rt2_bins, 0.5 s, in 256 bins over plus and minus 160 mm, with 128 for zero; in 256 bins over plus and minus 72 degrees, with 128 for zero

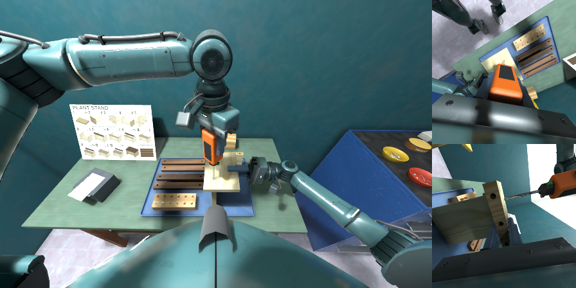R 414 -54 198, 2 100 -1, 0 1 100, 18. L 374 7 372, 0 0 -100, 69 73 1, 42. Base. Head 0 45. Camera 108 0 644, 71 0 -71, 0 -100 0

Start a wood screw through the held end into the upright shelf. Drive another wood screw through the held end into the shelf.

0 128 128 128 128 128 128 254 128 128 126 128 128 128 181 128 128 128 128 128
